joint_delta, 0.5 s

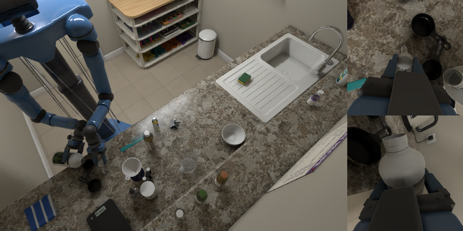R joints -38 -20 115 -70 -93 6, 389 -239 75, 57 -75 -34, 6 -38 92, 89. L joints -38 10 102 -5 -79 9, 509 -97 60, 49 -27 -83, -49 -87 0, 41. Torso joints 761. Base. Camera 1105 78 1215, -43 28 -86, 60 80 -4

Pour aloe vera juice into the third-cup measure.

R528445573516550583494 L493534480556440643495 B500500500
